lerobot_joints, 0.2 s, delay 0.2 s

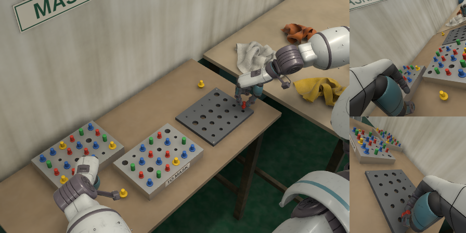R joints 144 58 -110 125 73 -45 35, 668 -116 884, 4 5 -100, 75 66 6, 0, tips 22 44 153, 24 73 155, 8 54 84. L joints 77 101 -43 104 125 -41 -36, 649 567 944, 20 -12 -97, -84 49 -23, 11, tips 21 -36 153, 23 -80 155, 9 -54 93. Torso joints 284. Base. Camera -91 840 2031, 54 -43 -72, -61 -79 1
{"right_j1.pos": 144.0, "right_j2.pos": 58.0, "right_j3.pos": -110.1, "right_j4.pos": 125.2, "right_j5.pos": 73.4, "right_j6.pos": -44.8, "right_j7.pos": 34.7, "right_grip.pos": 0, "right_thumb_x.pos": 21.6, "right_thumb_y.pos": 43.9, "right_thumb_z.pos": 153.1, "right_index_x.pos": 24.0, "right_index_y.pos": 73.0, "right_index_z.pos": 155.0, "right_middle_x.pos": 8.5, "right_middle_y.pos": 54.4, "right_middle_z.pos": 84.0, "left_j1.pos": 76.6, "left_j2.pos": 100.8, "left_j3.pos": -42.9, "left_j4.pos": 104.5, "left_j5.pos": 124.7, "left_j6.pos": -41.4, "left_j7.pos": -36.4, "left_grip.pos": 9, "left_thumb_x.pos": 21.2, "left_thumb_y.pos": -36.1, "left_thumb_z.pos": 153.0, "left_index_x.pos": 23.5, "left_index_y.pos": -79.6, "left_index_z.pos": 154.5, "left_middle_x.pos": 8.6, "left_middle_y.pos": -54.4, "left_middle_z.pos": 92.5, "t1.pos": 283.6, "forward.pos": 0.0, "left.pos": 0.0, "turn_left.pos": 0.0}

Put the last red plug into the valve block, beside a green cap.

{"right_j1.pos": 147.0, "right_j2.pos": 51.2, "right_j3.pos": -107.2, "right_j4.pos": 123.4, "right_j5.pos": 76.7, "right_j6.pos": -48.1, "right_j7.pos": 39.1, "right_grip.pos": 0, "right_thumb_x.pos": 22.5, "right_thumb_y.pos": 49.2, "right_thumb_z.pos": 151.6, "right_index_x.pos": 24.9, "right_index_y.pos": 68.7, "right_index_z.pos": 153.1, "right_middle_x.pos": 8.4, "right_middle_y.pos": 54.3, "right_middle_z.pos": 84.3, "left_j1.pos": 76.6, "left_j2.pos": 100.7, "left_j3.pos": -43.0, "left_j4.pos": 104.3, "left_j5.pos": 124.7, "left_j6.pos": -41.4, "left_j7.pos": -36.5, "left_grip.pos": 9, "left_thumb_x.pos": 21.4, "left_thumb_y.pos": -35.9, "left_thumb_z.pos": 152.9, "left_index_x.pos": 23.3, "left_index_y.pos": -80.0, "left_index_z.pos": 154.4, "left_middle_x.pos": 8.1, "left_middle_y.pos": -53.9, "left_middle_z.pos": 92.6, "t1.pos": 284.1, "forward.pos": -0.1, "left.pos": 0.0, "turn_left.pos": 0.0}
